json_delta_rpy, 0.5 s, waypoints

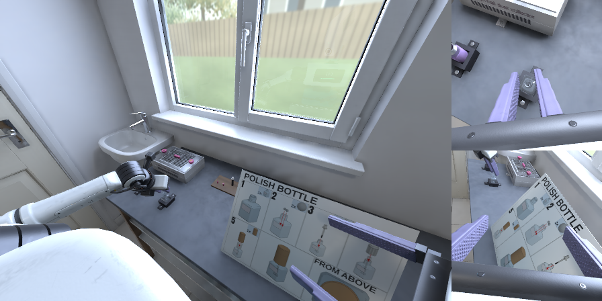R 364 -1 275, 29 85 -44, 96 -24 16, 128. L 337 558 78, 41 34 -84, 64 -77 0, 26. Base. Camera 140 55 591, 66 51 -55, 61 -79 0

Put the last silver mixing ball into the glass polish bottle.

{"right": {"rotation": {"roll": 0.0, "pitch": -0.1, "yaw": 0.0}}, "left": {"position": {"x": 61.5, "y": -43.1, "z": 33.2}, "rotation": {"roll": -0.8, "pitch": -8.7, "yaw": -4.8}, "grip": 0.57}, "base": {"forward": -0.7, "left": 0.0, "turn_left": 0.0}}
